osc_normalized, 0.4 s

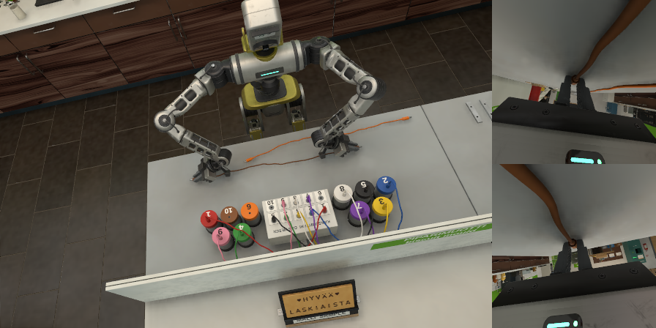R 347 -430 16, -1 -79 -61, 100 -1 0, 13. L 360 313 15, 1 79 -61, -100 2 0, 12. Base. Camera 1112 -72 1351, -50 -7 -86, 14 98 -17

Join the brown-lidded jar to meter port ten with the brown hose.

[0.041, 0.024, 0.110, 0.052, -0.035, -0.042, 0.99, 0.034, -0.028, 0.111, -0.048, -0.026, 0.027, 0.99, 0.000, 0.000, 0.000]
